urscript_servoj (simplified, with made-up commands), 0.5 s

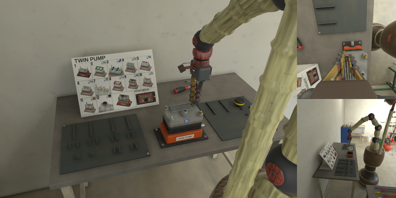R joints -9 2 31 99 -1 48 95, 530 77 969, 0 -1 -100, -100 -8 0, 12. Torso joints 175. Base. Camera -275 417 1582, 80 -12 -59, -15 -99 0
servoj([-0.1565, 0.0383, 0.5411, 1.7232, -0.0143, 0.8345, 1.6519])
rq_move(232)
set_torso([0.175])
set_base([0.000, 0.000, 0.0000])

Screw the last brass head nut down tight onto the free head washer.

servoj([-0.1551, 0.0398, 0.5410, 1.7222, -0.0145, 0.8347, 1.6457])
rq_move(212)
set_base([0.000, 0.000, 0.0002])
